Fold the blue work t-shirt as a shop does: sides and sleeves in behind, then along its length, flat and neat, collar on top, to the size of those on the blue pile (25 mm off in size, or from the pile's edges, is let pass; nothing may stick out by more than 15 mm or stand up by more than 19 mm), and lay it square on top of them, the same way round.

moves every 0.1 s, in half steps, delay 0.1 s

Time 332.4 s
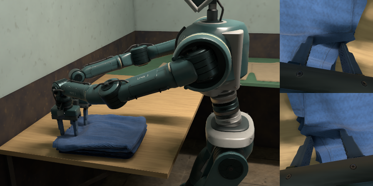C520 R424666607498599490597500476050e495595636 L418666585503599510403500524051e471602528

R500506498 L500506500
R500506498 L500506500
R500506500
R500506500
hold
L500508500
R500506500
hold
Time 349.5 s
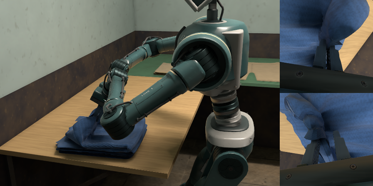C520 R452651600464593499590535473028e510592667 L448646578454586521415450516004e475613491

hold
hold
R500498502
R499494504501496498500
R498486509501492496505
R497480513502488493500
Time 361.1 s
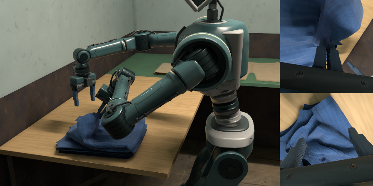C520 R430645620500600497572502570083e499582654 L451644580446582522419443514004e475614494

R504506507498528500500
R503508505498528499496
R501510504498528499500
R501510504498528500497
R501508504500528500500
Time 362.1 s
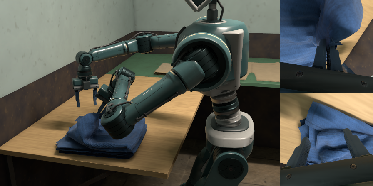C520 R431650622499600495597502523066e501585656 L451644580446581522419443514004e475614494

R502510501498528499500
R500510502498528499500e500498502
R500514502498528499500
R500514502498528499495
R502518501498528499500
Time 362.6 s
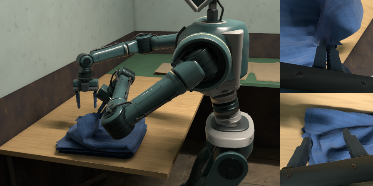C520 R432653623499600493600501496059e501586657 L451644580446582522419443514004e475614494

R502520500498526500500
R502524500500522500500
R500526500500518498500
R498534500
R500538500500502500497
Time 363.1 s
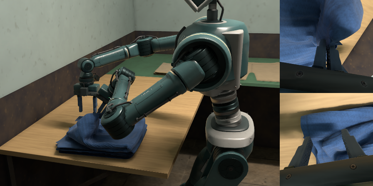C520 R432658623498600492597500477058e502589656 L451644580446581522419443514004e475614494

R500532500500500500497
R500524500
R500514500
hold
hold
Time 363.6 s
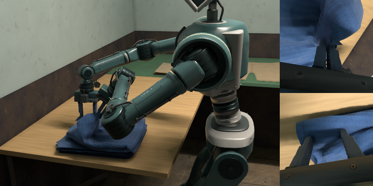C520 R432666623499600492597499476055e502593654 L451644580446581522419443514004e475614494

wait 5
R500502500
hold
R500504500
hold
R500504500
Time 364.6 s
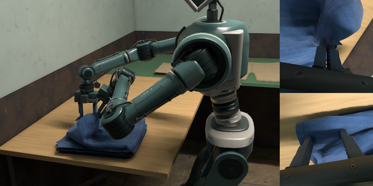C520 R432666623499600492597499476055e502593654 L451644580446581522419443514004e475614494

hold
R500502498
R500502498
R500504498
R500504498
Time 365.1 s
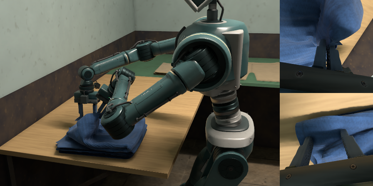C520 R432667623499600492597499476055e502594654 L451644580446581522419443514004e475614494

R499504496
R498502492
R499502488
R499502486
R499502486
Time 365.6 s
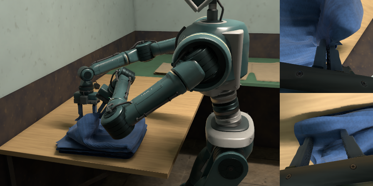C520 R432667621499600492597499476055e501594652 L451644580446581522419443514004e475614494

R499502486
R499502486
R499502486
R499500486
R499500486
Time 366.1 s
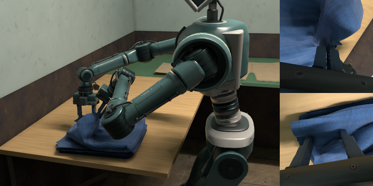C520 R431667618499600492597499476055e500594651 L451644580446581522419443514004e475614494

R496502484
R497502486
R499500486
R499500486
R499502486
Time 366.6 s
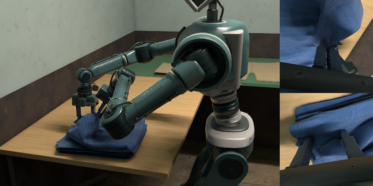C520 R431667613499600492597499476055e499594648 L451644580446581522419443514004e475614494

R497502486
R497502486
R499500486
R499502488
R499502488
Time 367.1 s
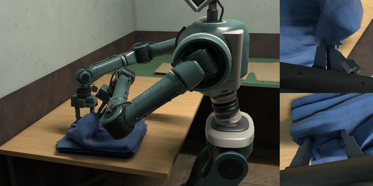C520 R430667610499600492597499476055e498595646 L451644580446581522419443514004e475614494

R498502490
hold
R499502496
hold
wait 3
R500494500
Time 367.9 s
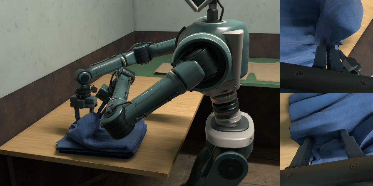C520 R430667609499600492597499476055e498595645 L451644580446581522419443514004e475614494

R500486498
R500476500499500502500
R500468500499500502505
R500462502
R500460502500500500514
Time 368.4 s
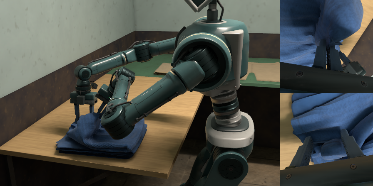C520 R430660609498600491597500476060e498592647 L451644580446581522419443514004e475614494

R499462504502500500500
R500462506502500500509
R498462507502500500500
R498464507502500500509
R496464507504500499500
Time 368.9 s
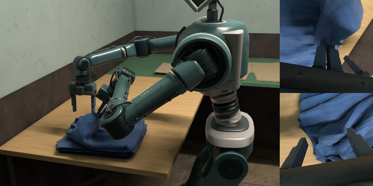C520 R430651610498600493597500476082e498588649 L451644580446581522419443514004e475614494

R496466509504500499504
R498474507
R497482505
R499492502
hold
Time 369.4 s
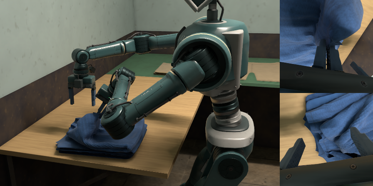C520 R429644612498600495597500476090e497584650 L451644580446581522419443514004e475614494

R500500500
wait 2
L498500499500500498500
L496500499499500496500
L493500496498500492500
L491500496497502488500
L488502493497502486500
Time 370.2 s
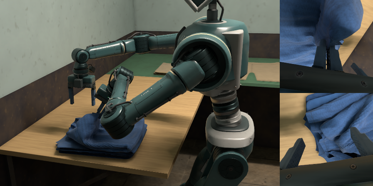C520 R429644612498600495597500476090e497584650 L450644580450584521417447515004e474613494

L484504494496502484500
L480504495498502482500
L479502497497502480500
L479502497495502481500
L477502499496502483500
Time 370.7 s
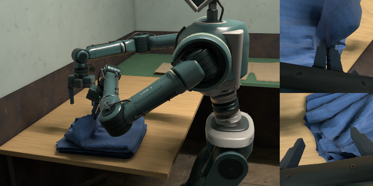C520 R429644612498600495597500476090e497584650 L445645579463591519410460518004e473611494

L476504502496502483500
L474504502495502481500
L470506503495502481500
L466508504498502482500
L463512507498502482500
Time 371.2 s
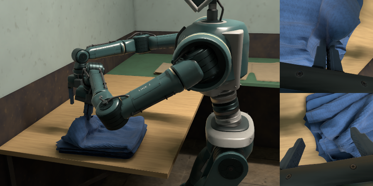C520 R429644612498600495597500476090e497584650 L437646579482597515405479522004e470607501

L461512508496500483500
L463516509496502483500
L465520509496502484500
L471530507497500488500
L475538506498500492500
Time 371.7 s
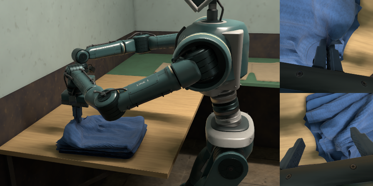C520 R429644612498600495597500476090e497584650 L427651581497599512403495524004e469604512

L481540505499500494500
L486534501499500496500
L490526500
L494518501500500498500
L498510500
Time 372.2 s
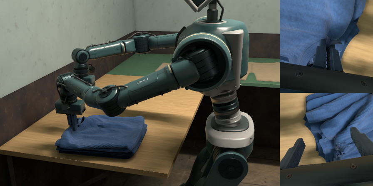C520 R429644612498600495597500476090e497584650 L423659582502599511403499524004e470604517

hold
L500500500
hold
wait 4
R499504496498500500496
R496508493496500501489
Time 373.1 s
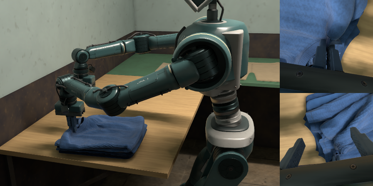C520 R429644611498600494597501476087e497584650 L423660582502599511403500524004e470604518

R495512487494500501500
R494514483494500501492
R495516481492500502500
R493518481492500502492e498506492
R494518483492500502500
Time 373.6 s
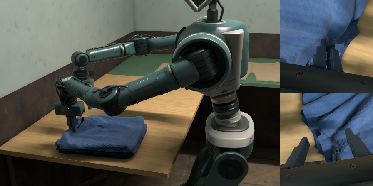C520 R427648607497599488597500476063e497587648 L423660582502599511403500524004e470604518

R493516481492500502493
R493516481492500502500
R494516483492500502496
R497514486492500502500
R498510490
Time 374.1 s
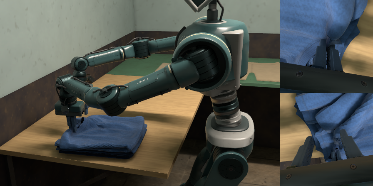C520 R426652603495598482597500476052e497589646 L423660582502599511403500524004e470604518

R499504494498500500500
hold
hold
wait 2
R498504500500500500497
R498510500
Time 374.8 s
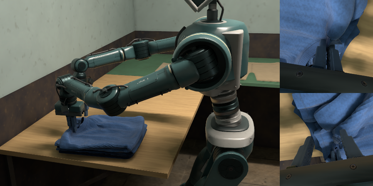C520 R426653602495598480597500476052e497590645 L423660582502599511403500524004e470604518

R500516500
R500518500500500500495
R500520500502500500500
R500520500502500500497
R500520500
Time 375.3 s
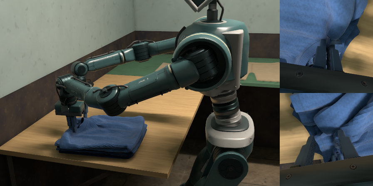C520 R426658602495598481597500476041e497592643 L423660582502599511403500524004e470604518

R498518500
R498514500
R500512500
hold
hold
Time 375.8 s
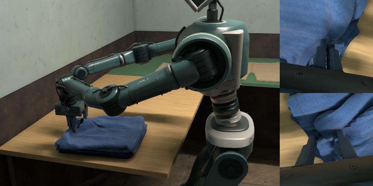C520 R426661602495598481597500476041e497594642 L423660582502599511403500524004e470604518

R500500500502500500491
hold
R500500500500500500500
hold
R500500500500500500492
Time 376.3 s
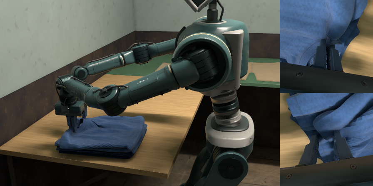C520 R426661602495598481597500476032e497594642 L423660582502599511403500524004e470604518

hold
R500500500500500500492
hold
R500500500500500500497
R500500500500500500492
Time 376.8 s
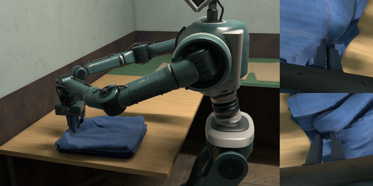C520 R426661602495598481597500476014e497594642 L423660582502599511403500524004e470604518

hold
hold
R500500500500500500495
hold
hold
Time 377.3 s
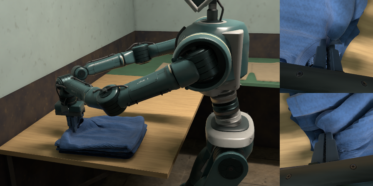C520 R426661602495598481597500476002e497594642 L423660582502599511403500524004e470604518

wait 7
R500498502
R499492502
R499486504
R500484508502500500500
R501482512
R499482515502500500500
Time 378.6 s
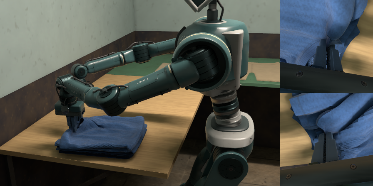C520 R426659603495598482597500476002e497593643 L423660582502599511403500524004e470604518

R499488521502500500500
R500494525
R498498527502500500500
R498498525504500499500
R498498525
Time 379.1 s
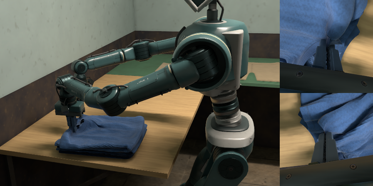C520 R425656609496599484597500476002e497591646 L423660582502599511403500524004e470604518

R496500526502500500500
R497500528502500500500
R498500525
R498502527504500499500
R498504525506500499500e498490500
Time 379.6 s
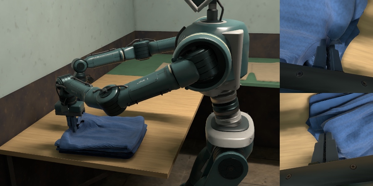C520 R425656615496599486597500476002e498591647 L423660582502599511403500524004e470604518

R497506521
R496506517504500499500
R499508515
R500506510502500500500
R500504506
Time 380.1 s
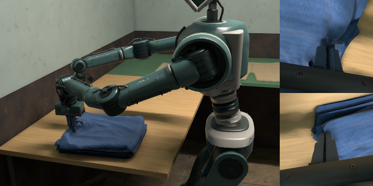C520 R424658621498599489597500476002e498590647 L423660582502599511403500524004e470604518

hold
hold
hold
L500504500
L500508500498502500500
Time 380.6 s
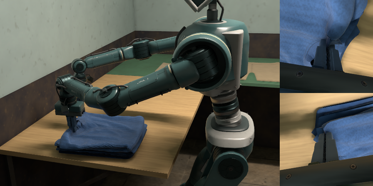C520 R424658622498599490597500476002e497590647 L423661582502599511403500524004e470604518

L500512498
L498512499
L498512499
L498510499500500500508
L496508499
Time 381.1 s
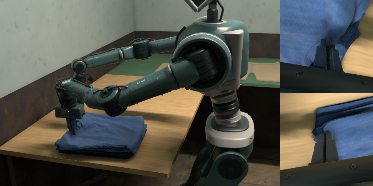C520 R424658621498599490597500476002e497590647 L423663582502599510403500525004e470605519

L492504502500500500515
L488500503
L488500503500500500515
L486500503
L484500504500500500514
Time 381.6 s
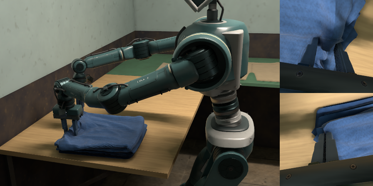C520 R424658621498599490597500476002e497590647 L420664583502599510403500525035e470603523

L483498504
L483498506500500500505
L481496505
L483492504
L486484503
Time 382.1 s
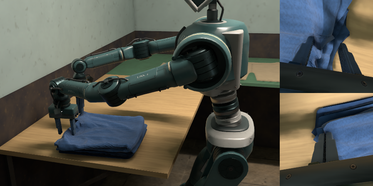C520 R424658622498599490597500476002e497590647 L416664584503600510403500525049e470600529

L490476502
L494466501
L498458500500500500505
L502452500
L502450500500500500506
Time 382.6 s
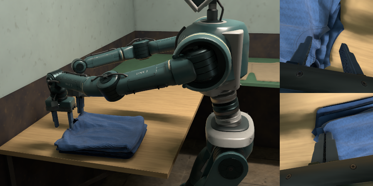C520 R424658622498599490597500476002e497590647 L414655584502600510403500525054e469596530

L502456500
L502466500
L502480500
hold
hold
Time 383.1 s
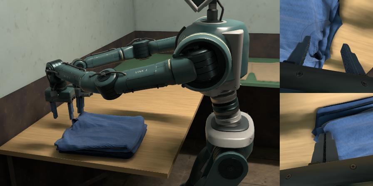C520 R424658622498599490597500476002e497590647 L414646584502600510403500525060e468593527

hold
R502496501 L500498500500502500500
R506490500499500502500 L500496500500506502503
R511484501497500505500 L500494500500510502500
R515480501496500507500 L500494500500512502500
R518476500494502508500 L500490502500514502500
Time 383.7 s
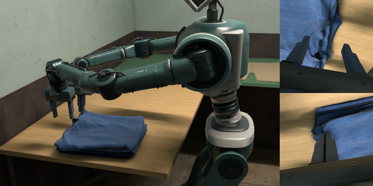C520 R426655622494599488597503476002e500589653 L414645584502600510405499531063e467593526

R525474500492502508500 L500488500500518502504
R527476500492500510500 L500488500500520502500
R526482498492500510500 L500488500501522504504
R526486496492502510500 L500488502501524504500
R526488498495504512500 L500488502501526504503e496490493
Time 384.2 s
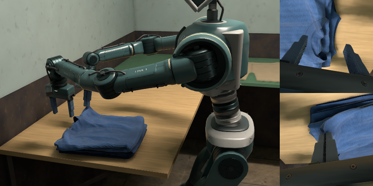C520 R432650622486597482596509474002e507589664 L414642584501599510412496546071e467592526

R526490498495504514500 L502488501501526504500
R526490498495502512500 L502490501501526504503
R526490496495502512500 L502492501501526504500
R526492496495504512500 L500492502501526504503
R526494496495504512500 L500494502501524504500
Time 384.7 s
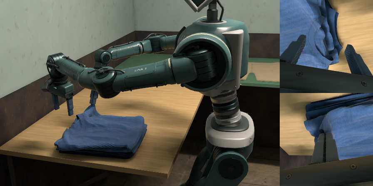C520 R439647621474594478594519471002e516590674 L415639585500599511426493567080e466591524

R526494496495502514500e531494527 L501498504501524504500
R528494495497502511500e531496525 L503500503501526504500
R526494496497504511500e530502521 L503500505501526504505
R523498494497504511500e527502518 L504500507501526504500
R519498495496502509500e524502515 L502500510503526505500
